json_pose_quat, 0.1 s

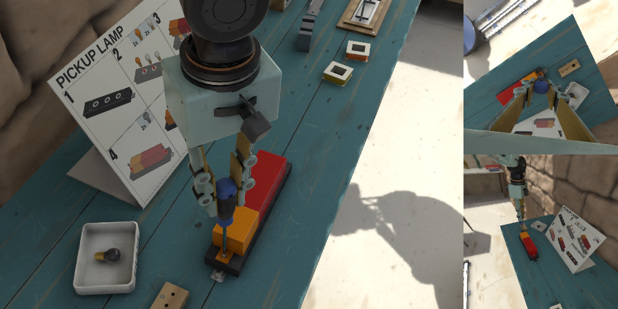R 826 641 208, 0 0 -100, 64 77 0, 31. Camera 623 1045 801, 28 -60 -75, -90 -43 0
{"arm": {"position": [0.826, 0.641, 0.208], "rotation": [0.000, -0.342, -0.940, 0.001], "gripper": 0.031}}

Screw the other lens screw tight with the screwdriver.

{"arm": {"position": [0.826, 0.641, 0.202], "rotation": [0.000, -0.347, -0.938, 0.001], "gripper": 0.023}}
